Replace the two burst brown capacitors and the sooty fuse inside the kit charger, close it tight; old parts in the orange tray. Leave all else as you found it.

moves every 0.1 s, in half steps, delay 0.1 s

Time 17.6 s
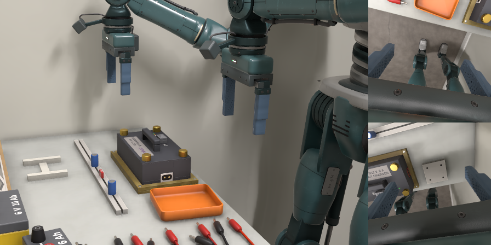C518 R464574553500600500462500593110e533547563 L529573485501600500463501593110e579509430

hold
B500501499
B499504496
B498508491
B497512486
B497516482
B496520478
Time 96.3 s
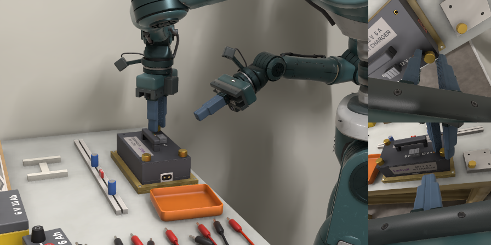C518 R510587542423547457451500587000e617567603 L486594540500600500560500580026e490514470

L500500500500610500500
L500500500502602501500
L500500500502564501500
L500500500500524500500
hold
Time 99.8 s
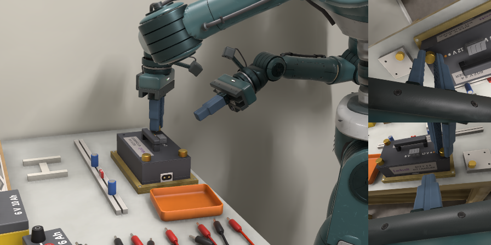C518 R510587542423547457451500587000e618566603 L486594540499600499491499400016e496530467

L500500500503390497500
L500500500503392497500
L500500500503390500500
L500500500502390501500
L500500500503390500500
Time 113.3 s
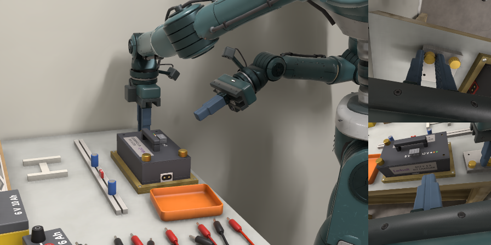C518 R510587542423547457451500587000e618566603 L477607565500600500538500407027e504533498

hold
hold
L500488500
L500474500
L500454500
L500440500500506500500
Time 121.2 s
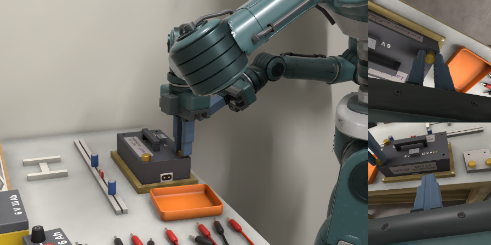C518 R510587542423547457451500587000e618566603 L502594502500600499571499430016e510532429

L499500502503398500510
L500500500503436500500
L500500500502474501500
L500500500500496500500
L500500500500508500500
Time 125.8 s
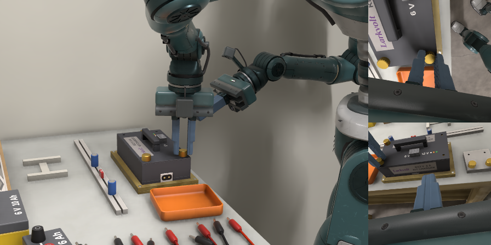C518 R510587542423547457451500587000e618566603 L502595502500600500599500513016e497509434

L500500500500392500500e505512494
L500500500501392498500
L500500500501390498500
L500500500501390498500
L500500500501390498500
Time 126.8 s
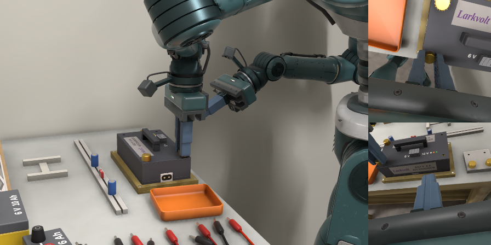C518 R510587542423547457451500587000e617566603 L502595502500600499448501586016e501517431

L500500500503390500500
L500500500501390498500
L499500502501390498500
L499500502501390498500e507512495
L499500502501390498500
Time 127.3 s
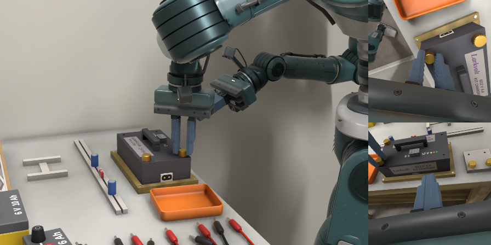C518 R510587542423547457451500587000e618566603 L502594502500600500400500503016e503522430

L500500500501390498500
L500500500501390498500
L500500500501390498500
L499500502501390498500
L499500502501390498500e507510498
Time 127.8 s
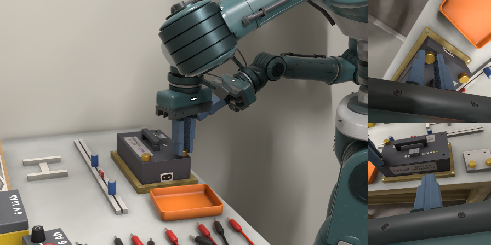C518 R510587542423547457451500587000e617567603 L502594502500600499443499418016e506526429

L499500502501390498500
L499500502501390498500
L499500502503390500500
L500500500503390500500
L499500502503390500500
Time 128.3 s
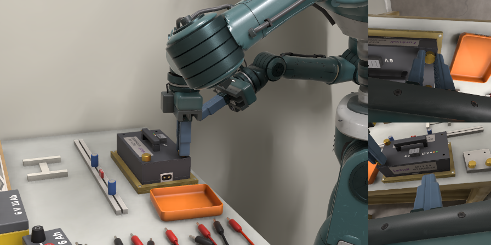C518 R510587542423547457451500587000e618566603 L502594502500600499539499408016e509531429

L499500502503390500500e511514496
L499500502503390500500
L500500500503398500510
L500500500503436500500
hold
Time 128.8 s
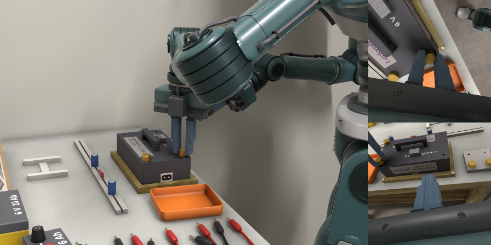C518 R510587542423547457451500587000e618567603 L502594502500600500595500470025e512535428

L500500500500496500500
L500500500500508500500
L500500500500544500500
L500500500500584500500
L500500500499606502500
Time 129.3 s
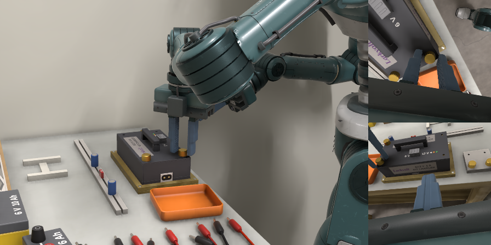C518 R510587542423547457451500587000e618567603 L502594502500600500583500444026e511533428

L500500500499610502500
L500500500500610500500e484476500
L500500500500610500500
L500500500502608501500
L500500500500610503500
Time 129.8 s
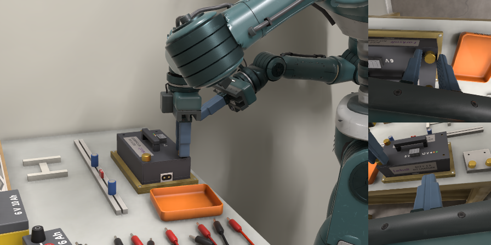C518 R510587542423547457451500587000e618566603 L502594502500600500499500400026e508528429

L501500498499610502500
L500500500499610502500
L500500500500608500500
L500500500500610500500e487478502
L500500500500610500500
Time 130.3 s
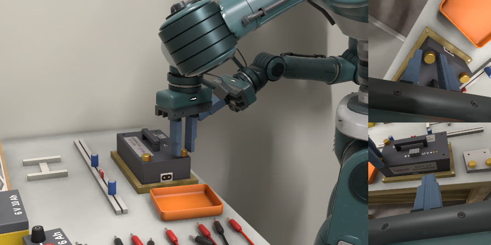C518 R510587542423547457451500587000e618566603 L502594502500600500415500448026e505524429

L500500500500608503500
L500500500499608502500
L500500500500610500500
L500500500500610500500
L500500500500610500500
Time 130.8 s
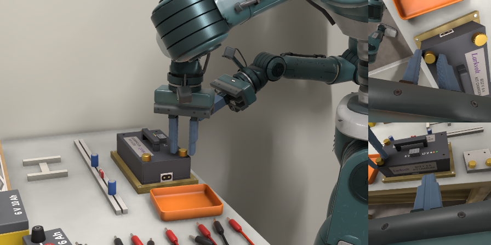C518 R510587542423547457451500587000e618566603 L502594502500600500409500542026e503520430

L500500500499610502500e488480508
L500500500500610503500
L500500500500610500500
L500500500500608500500
L500500500500608500500
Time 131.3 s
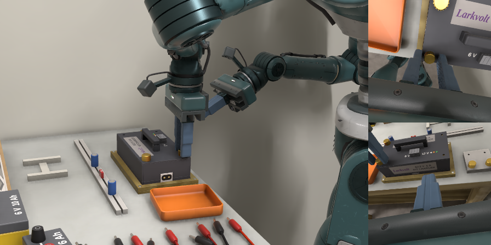C518 R510587542423547457451500587000e618566603 L502595502500600500486500599026e500515431

L500500500499610502500
L500500500499610502500
L502500501500608500500e489480509
L502500501500608500500
L500500500499610502500
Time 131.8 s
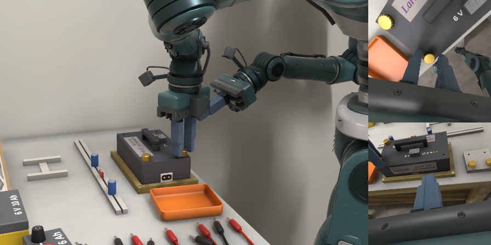C518 R510587542423547457451500587000e618566603 L502595502500600500576500565026e498511433

L500500500502610501500
L500500500500602500500
L498500499500564500500
L500500500500524500500
hold
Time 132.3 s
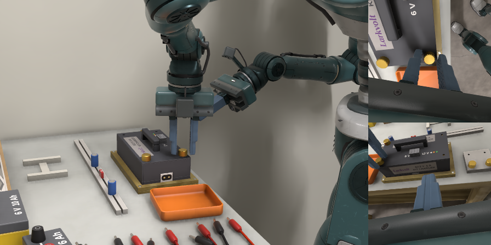C518 R510587542423547457451500587000e618566603 L502595502500600500600500502026e497508434

L500498500499500502482
hold
L500500500500500500500
hold
hold
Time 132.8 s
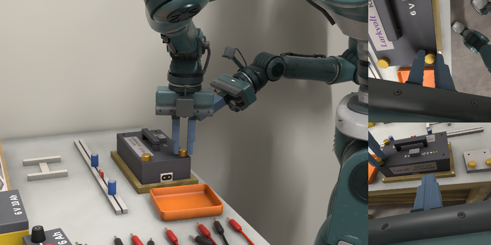C518 R510587542423547457451500587000e618566603 L502594502500600500600500502016e497508434

hold
L500500500501456498500
L500500500501412498500
L500500500501392498500e506512492
L500500500501390498500
L500500500501390498500
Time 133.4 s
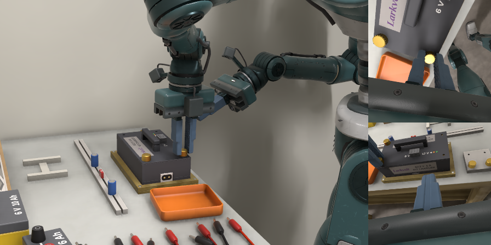C518 R510587542423547457451500587000e618566603 L502594502499600499575501566016e498511433

L500500500501390498500
L500500500503390497500
L500500500503390497500
L500502500501390498500e507512495
L500502500503390500500
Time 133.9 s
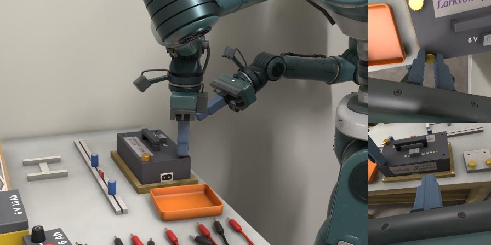C518 R510587542423547457451500587000e618566603 L502594502500600499485501599016e500516432

L500500500503390500500
L500500500503392500500
L500500500503392500500
L500500500503390500500
L500500500501390498500e507510495
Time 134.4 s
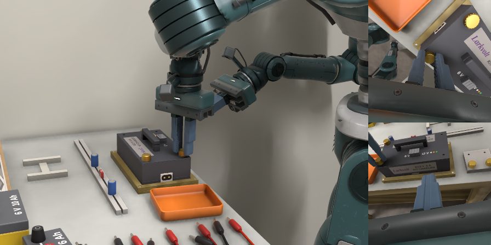C518 R510587542423547457451500587000e618566603 L502594502500600500409500542016e503520430

L500500500501390498500
L500500500501390498500
L500502500501390498500
L500502500501390498500
L499502502501390498500
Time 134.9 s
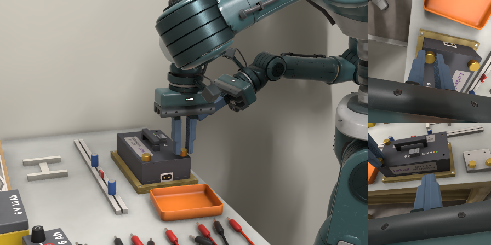C518 R510587542423547457451500587000e618566603 L502594502499600500416499446016e505524429

L499502502501390498500
L499502502501392498500e507512498
L499502502503390497500
L499502502503390497500
L499502502501390498500
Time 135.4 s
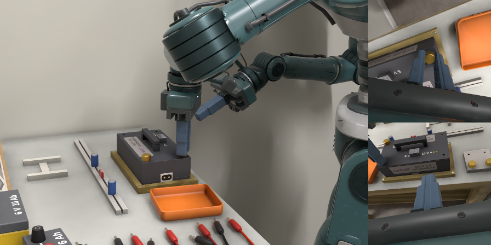C518 R510587542423547457451500587000e618566603 L502594502500600499499499400016e507528429

L499502502503390500500
L499502502503390500500
L499502502503392500500e511514496
L499502502503390500500
L499502502503398500510
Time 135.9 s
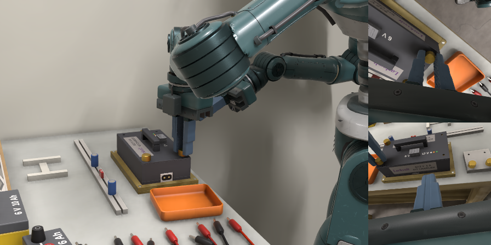C518 R510587542423547457451500587000e618567603 L502594502500600499583500445016e511533429

L499502502503434500500
L500502500501474498500
hold
L500500500500508500500
L500500500502546501500
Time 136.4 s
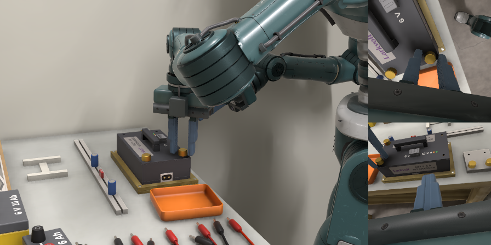C518 R510587542423547457451500587000e617567603 L502595502500600500595500470026e512535428

L500500500500586503500
L500498500499604502500
L502500501499608502500e483476501
L500500500500610500500
L500500500500610500500
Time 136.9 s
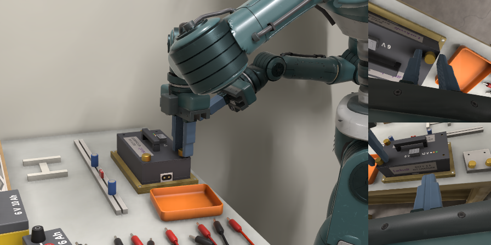C518 R510587542423547457451500587000e618566603 L502594502500600500537500407026e509530428

L500500500499610502500
L500500500500608503500
L500500500500608500500
L500500500500610500500
L500500500500610500500
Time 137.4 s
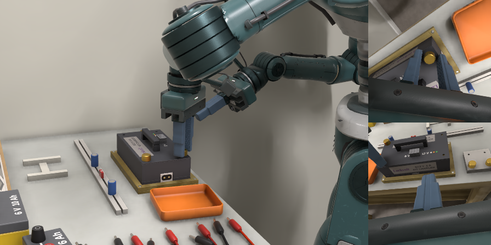C518 R510587542423547457451500587000e618566603 L502594502500600500442500419026e506526429

L500500500499608502500e487480502
L500500500500608503500
L500500500502610501500
L500500500500610500500
L500500500499608502500
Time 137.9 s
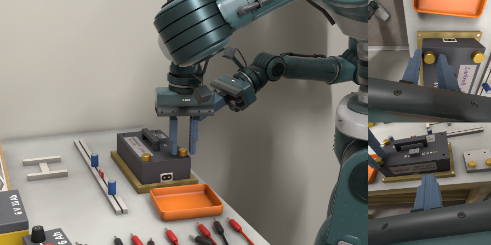C518 R510587542423547457451500587000e618566603 L502595502500600500400500504026e503521430

L500500500499610502500
L500500500500610500500e488478505
L500500500500610500500
L500498500499610502500
L502500501499608502500
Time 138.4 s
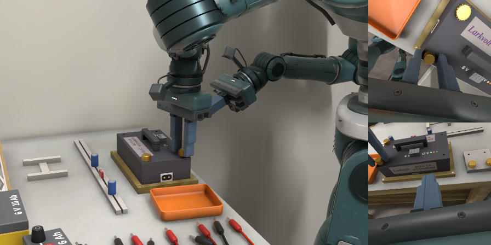C518 R510587542423547457451500587000e618567603 L502594502500600500450500586026e501517431

L500500500500610500500
L500500500500610500500
L500500500500608500500
L500500500500608500500
L500500500499610502500e491482508
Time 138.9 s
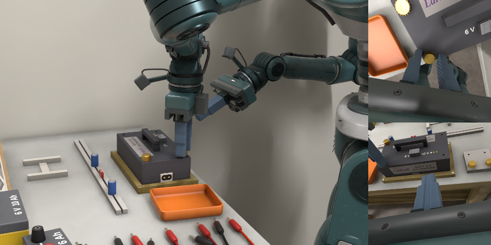C518 R510587542423547457451500587000e617567603 L502594502500600500545500589026e499513432

L500500500500610503500
L500500500500610500500
L500500500500608500500
L500500500500602500500e491480511
L501500498500566500500
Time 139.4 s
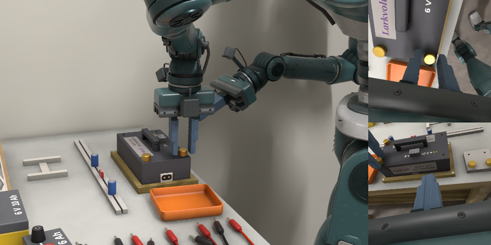C518 R510587542423547457451500587000e618566603 L502594502500600500599500512026e497509434

L500500500500524500500
hold
L500500500500500500483
hold
hold
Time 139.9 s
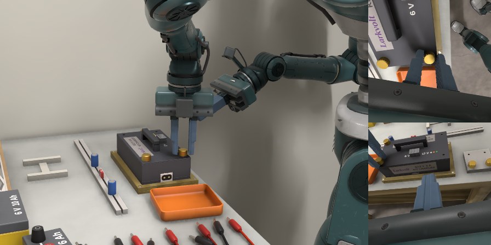C518 R510587542423547457451500587000e618566603 L502594502500600500600500501017e497508435

hold
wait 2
L500500500500456500500
L500500500500412500500
L500500500500392500500
L500500500500390500500
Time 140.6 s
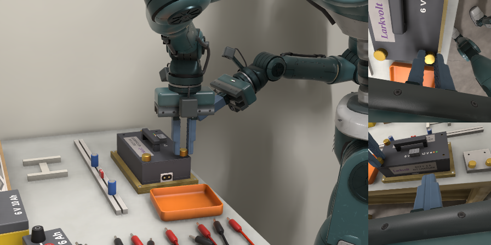C518 R510587542423547457451500587000e618566603 L502594502500600500591500540016e498510433

L500500500501388498500
L500500500501390498500
L500500500501390498500e505510497
L500500500501390498500
L500500500501390498500
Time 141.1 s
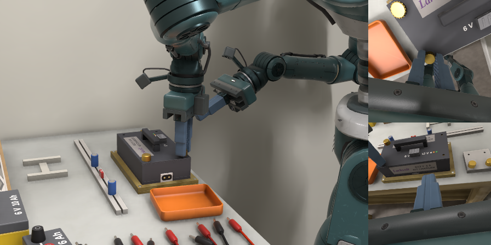C518 R510587542423547457451500587000e618566603 L502594502499600499516501599016e500514432

L500500500503390497500
L500500500503390497500
L500500500501390498500
L500500500501390498500
L500500500501390498500e507512495
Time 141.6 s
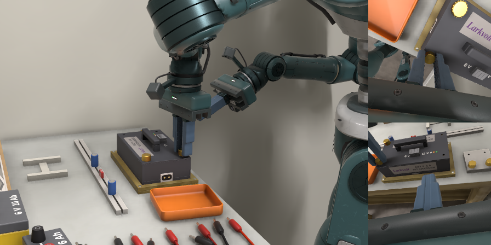C518 R510587542423547457451500587000e618566603 L502594502500600500425500566016e502519430

L500500500501392498500
L500500500501390498500
L500500500501390498500
L500500500501392498500
L499500502501390498500e507512498
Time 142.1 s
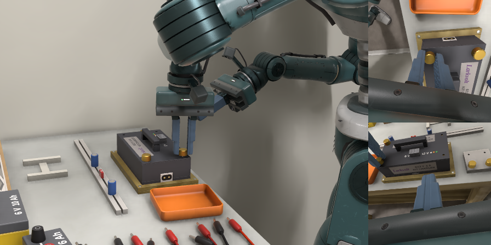C518 R510587542423547457451500587000e618567603 L502594502500600500404500473016e505523429

L499500502501390498500
L499500502501390498500
L499500502501390498500
L499500502501390498500
L499500502503390497500
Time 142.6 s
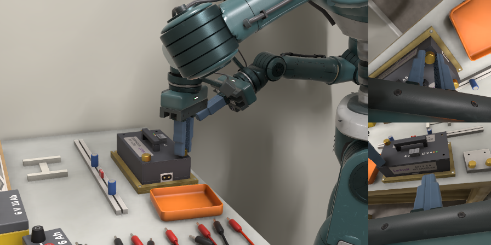C518 R510587542423547457451500587000e617567603 L502594502499600499470499405016e507528429

L499500502504390498500e511512496
L499500502503392500500
L499500502501392498500
L499500502501390498500
L499500502503390500500
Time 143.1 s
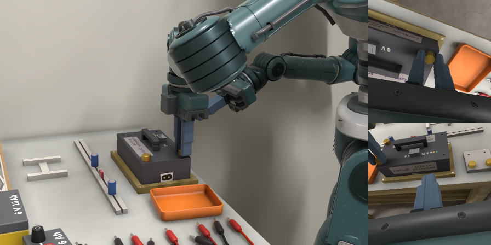C518 R510587542423547457451500587000e618566603 L502594502500600499564499423016e510532428

L499500502502398501510e511514499
L499500502500436500500
L500500500501476498500
hold
L501500498500508500500
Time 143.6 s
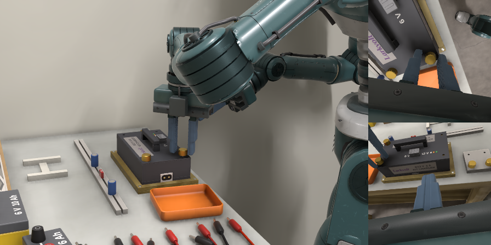C518 R510587542423547457451500587000e618566603 L501594502500600500596500472026e512534428

L503502500500544500500
L500500500500584500500
L500500500499606502500
L500500500500610503500
L500500500502610501500
